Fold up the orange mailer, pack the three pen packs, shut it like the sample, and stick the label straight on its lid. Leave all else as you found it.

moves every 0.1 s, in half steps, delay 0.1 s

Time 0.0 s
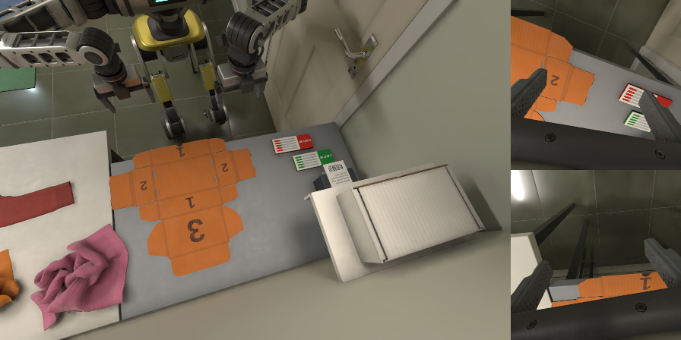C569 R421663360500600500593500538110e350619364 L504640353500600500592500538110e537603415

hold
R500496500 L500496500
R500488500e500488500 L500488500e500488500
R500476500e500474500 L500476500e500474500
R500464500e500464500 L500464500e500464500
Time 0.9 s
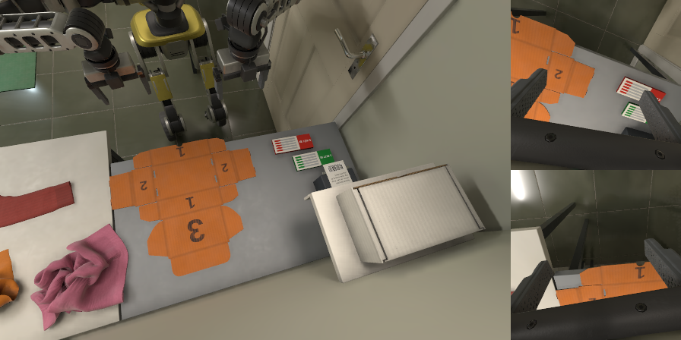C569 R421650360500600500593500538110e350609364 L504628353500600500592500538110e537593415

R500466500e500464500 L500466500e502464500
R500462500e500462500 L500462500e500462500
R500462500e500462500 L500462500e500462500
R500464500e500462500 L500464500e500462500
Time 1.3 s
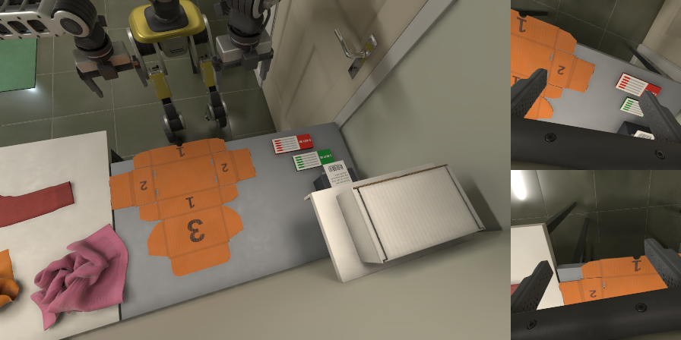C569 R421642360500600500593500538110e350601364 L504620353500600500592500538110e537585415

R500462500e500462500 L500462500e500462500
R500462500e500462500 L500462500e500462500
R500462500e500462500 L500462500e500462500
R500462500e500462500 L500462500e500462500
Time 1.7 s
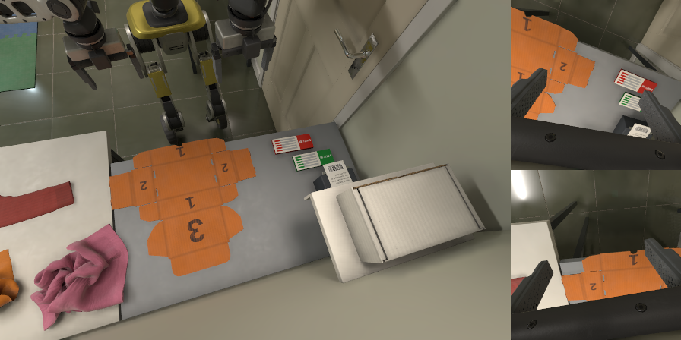C569 R421635360500600500593500538110e350593364 L504613353500600500592500538110e537576415

R500462500e500462500 L500462500e500462500
R500464500e500462500 L500464500e502462500
R500462500e500460500 L500462500e500460500
R500462500e500462500 L500462500e500462500
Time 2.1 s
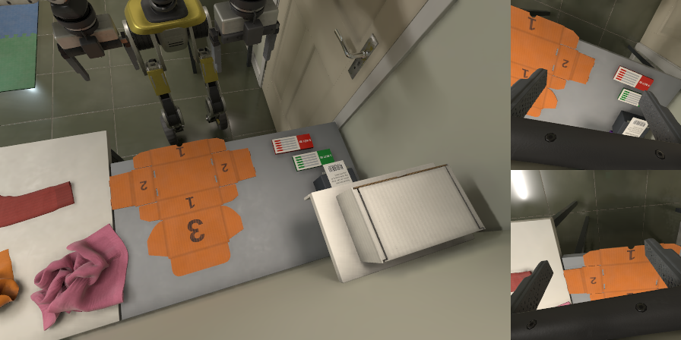C569 R421626360500600500593500538110e350584364 L504604353500600500592500538110e537568415

R500466500e500464500 L500464500e500464500
R500474500e500466500 L500474500e504468501
R500484500e498476500 L500486500e504478501
hold
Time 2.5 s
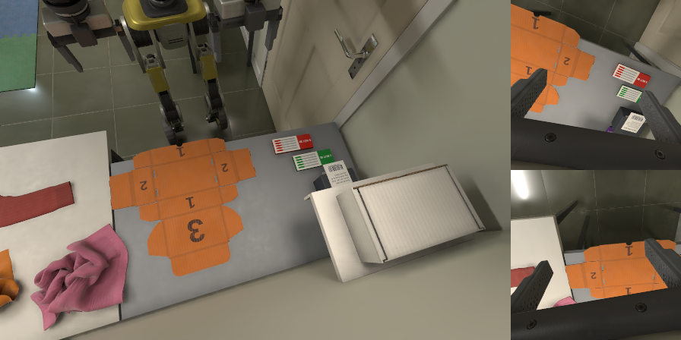C569 R421620360500600500593500538110e350576364 L504597353500600500592500538110e537560415

hold
hold
hold
hold
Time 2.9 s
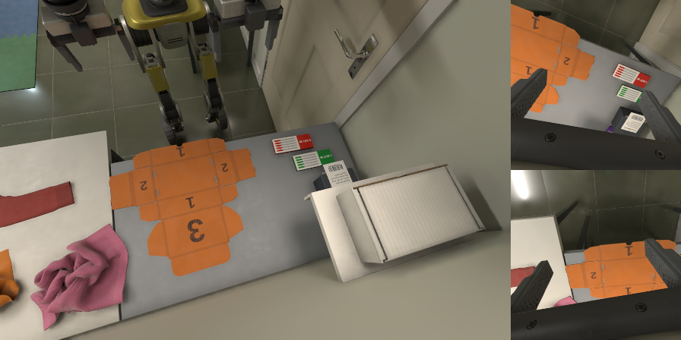C569 R421619360500600500593500538110e350575364 L504597353500600500592500538110e538559415

B503500498
B513500493
B527500485
B542499477
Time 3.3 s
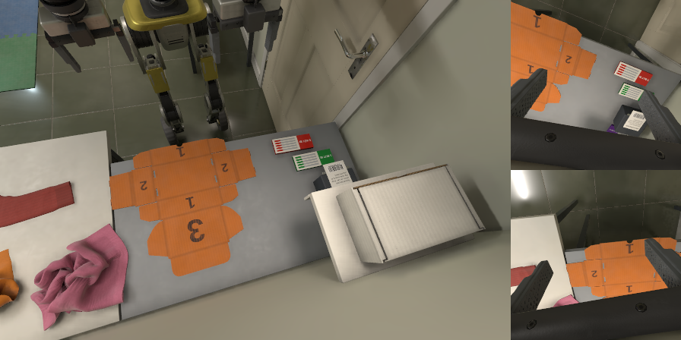C569 R421619358500600500593500537110e350575363 L504596350500600499593500537110e538559412

L499502494 B552498470
R499502498 B558498467
R498500500 B558499467
B554499470
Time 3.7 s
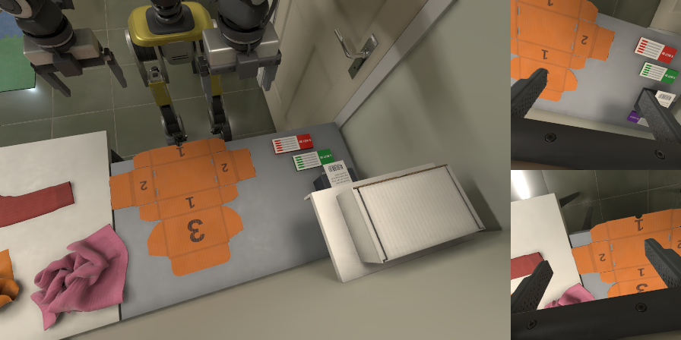C569 R419619337500600500596500528110e349575351 L501597322500600500596500528110e540559384

B545499474
B533499480
L499498504 B519499489
hold
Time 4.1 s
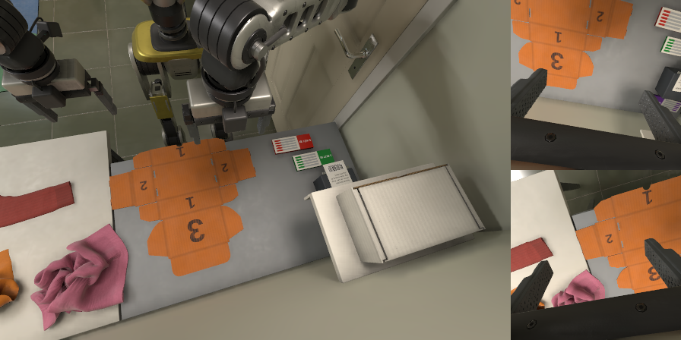C569 R417619322500600500598500521110e348575340 L497597300500600500598500522110e541559357

hold
L501498504
hold
hold
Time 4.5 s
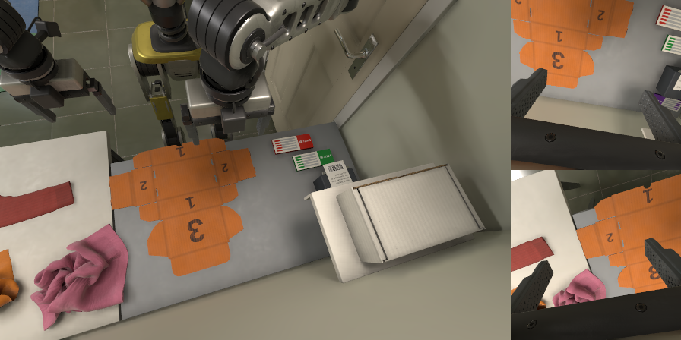C569 R417619322500600500598500521110e348575339 L497597301500600500598500521110e541559355

hold
hold
R541508526520534478500
R583512548541568456500
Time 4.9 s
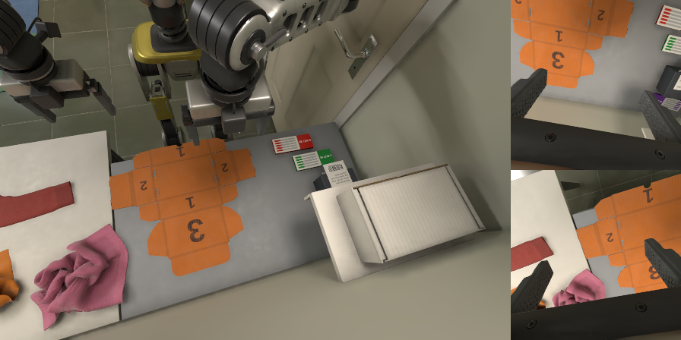C569 R418619322502600501598498519110e348575339 L497597301500600500598500521110e541559355

R597502552553580451500
R594488545558582454500
R589474533563582459500e489518512 L500498502
R585464522568580465500
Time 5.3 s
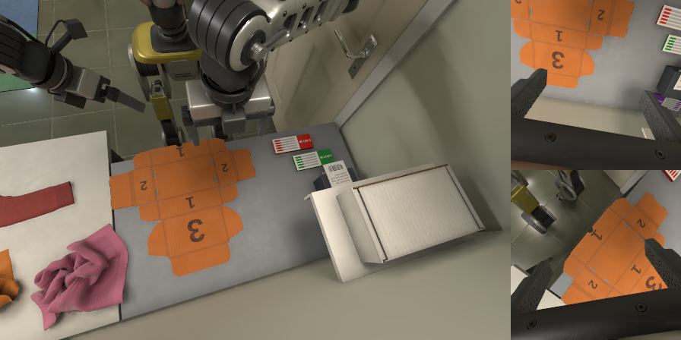C569 R438619333543586526584471455110e346581339 L497597301500600500598500521110e541559355

R579456506571578469500
R573450495577576471500
R566448483580572474500
R558450473582568474500
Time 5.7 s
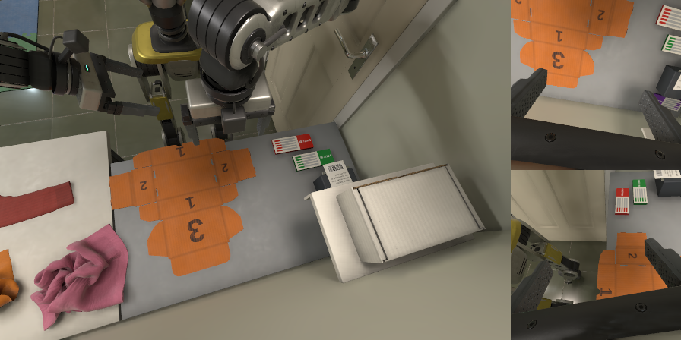C569 R454609333577557530539497408110e345584341 L497596301500600500598500521110e541559355

R550452460584566477500e500508502
R544456453587562477500e500504500
R536464445589558478500e500504498
R529474437589556478500
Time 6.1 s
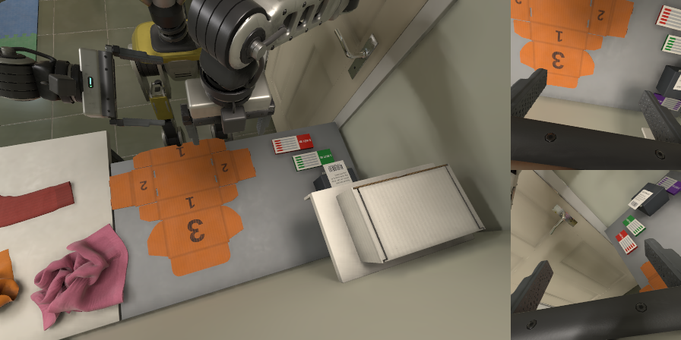C569 R465599325595527515498554416110e344586341 L497596301500600500598500521110e541559355

R524484432591554478500
R520492433593552479500
R514506431593552479500
R510520432593550479500
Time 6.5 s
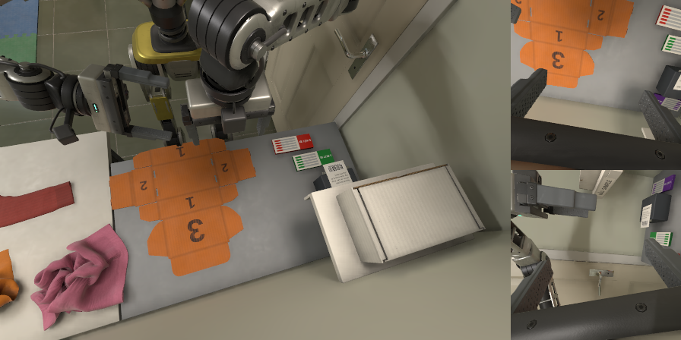C569 R470597310599510487487596474110e346587339 L497596301500600500598500521110e541559355

R505536435593550479500
R502548441593552479500 L500510500500500500478
R499564451591552480500 L506552501
R497576460591552480500 L513598505500498500468
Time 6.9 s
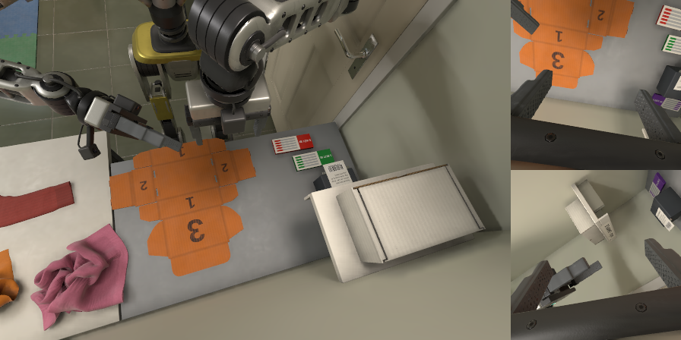C569 R471605297590514459506589544110e351587335 L497598301500600500598500521088e541559355

R493590470590556482500 L517622506e534552504
R489600485590560486500 L517624506500498500478e530552505
R483610502587564490500 L517622508500496500500e525552506
R477618519584568493500 L517624508500496500478
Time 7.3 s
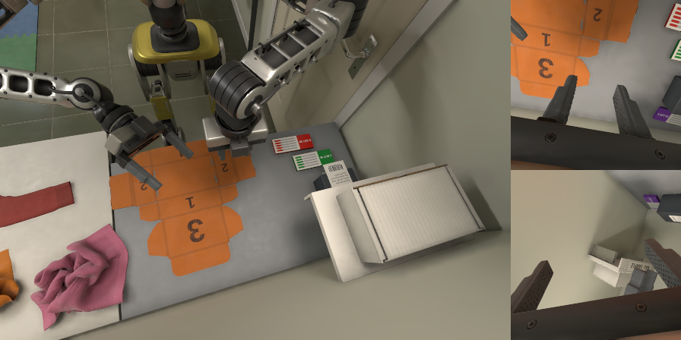C569 R469625292571539441543542580110e357594331 L501624302500600500597500523044e548570356

R467622537579572498500e548548487 L515624508
R456622557575578505480e552548490 L515622508500498500478
R443616577567584514500e557554493 L517622508
R435600585555582521500e556554497 L515614506500498500500
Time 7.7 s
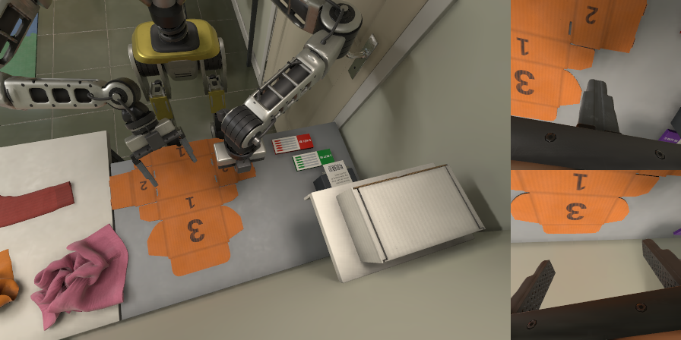C569 R463648299542570442579502561105e367605329 L504648304500600500597500525000e551582357

R454560557531552518500 L509570504
R481520520511520507500 L502522500
hold
hold
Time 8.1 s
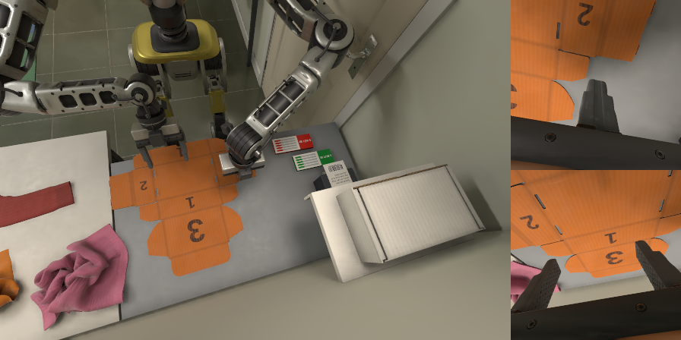C569 R453662312513587452597500525090e375613328 L506663305500600500597500526000e551590357

hold
hold
hold
Le503514505
Le504536509
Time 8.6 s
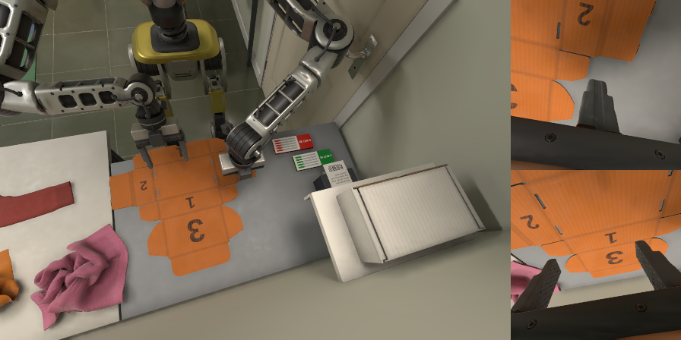C569 R453662312513587452597500526090e375613328 L506663305500600500597500526000e551590357

Le503554513
Le501558515
Le497556514
Le490560514
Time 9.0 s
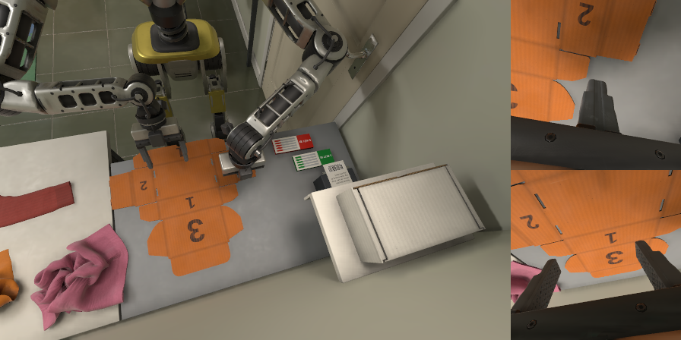C569 R453662312513587452597500526090e375612328 L506663304500600500597500526000e551600359

Le485560513
Le482556514
Le478554513
Le474554512
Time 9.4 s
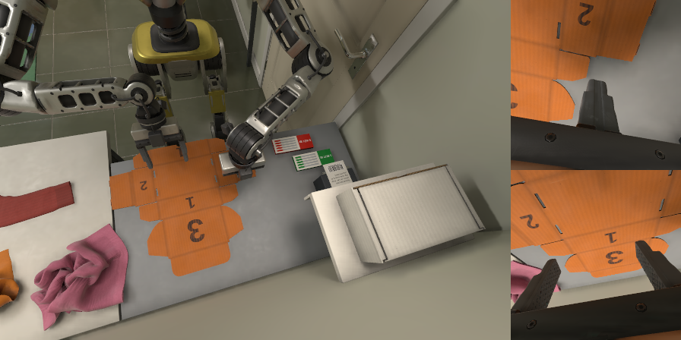C569 R453662311513587452597500526090e375612328 L506663304500600500597500526000e549612362

Le470554514
Le464552512
Le462548512
Le458544511
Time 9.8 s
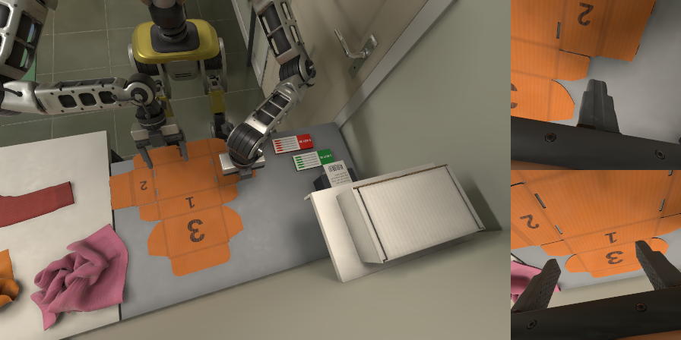C569 R453662312513587452597500526090e375612328 L506663304500600500597500526000e542624365

Le455542510
L500502500500500500500e461532507
Le480516506
L500500500
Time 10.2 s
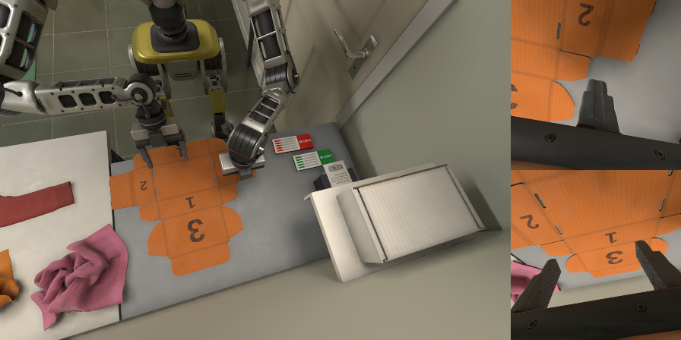C569 R453662312513587452597500526090e375613328 L506663304500600500597500526000e533632367

hold
hold
R506546485523500507500 L504526493e512494501
R511592472544500512500 L510552484e514494503
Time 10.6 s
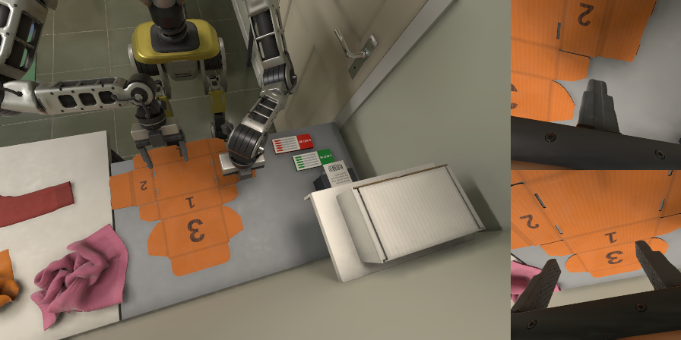C569 R453662312513587452597500526090e375612328 L506663305500600500597500526000e532633367

R511610472542500512500 L513566480500498500500e503502503
R506604483531498507500 L510564482
R504574493516498504500 L504564491
R500540498 L501560496
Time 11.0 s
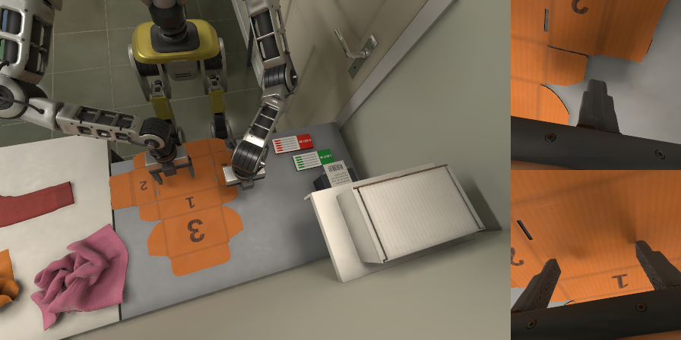C569 R455686306505598480596500526090e382617329 L508678301500600500596500526000e533633367

R500526500 L498540500
R498522500
R498524500
hold
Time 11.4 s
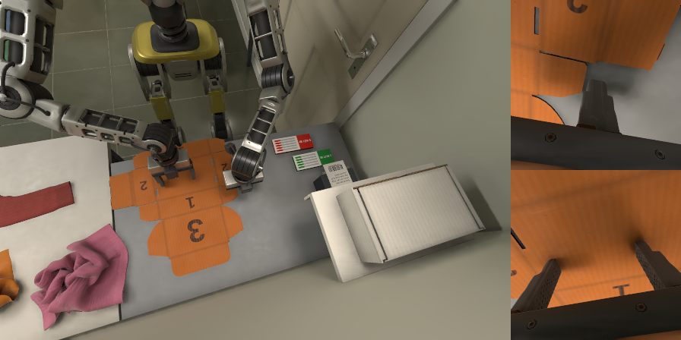C569 R456688306506598479596500527089e383620330 L508684301500600500596500526000e532634368

hold
hold
hold
L503502497
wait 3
L499518498
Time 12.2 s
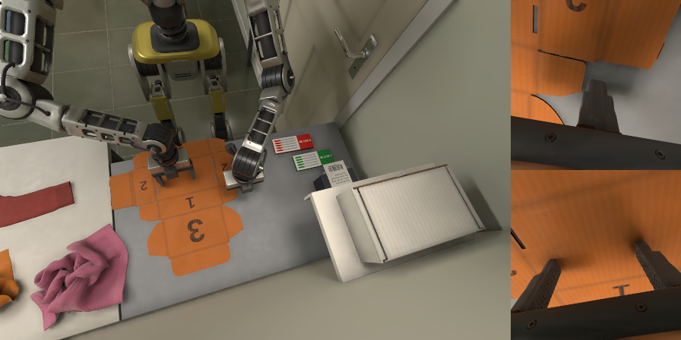C569 R456688306506598480596500527089e383620330 L508684301500600500596500526000e532634368

L497532497
L497528497
L497514497
L491506496
